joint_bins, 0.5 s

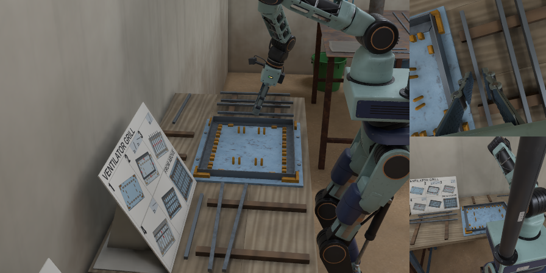R joints -13 62 -55 130 -70 -54 58, 398 -207 35, 31 0 -95, 0 -100 0, 23. Torso joints 405. Base. Camera 334 1696 860, 12 -89 -45, -99 -13 -2

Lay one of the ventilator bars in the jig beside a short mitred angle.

129 131 130 126 131 128 128 0 128 128 128 128
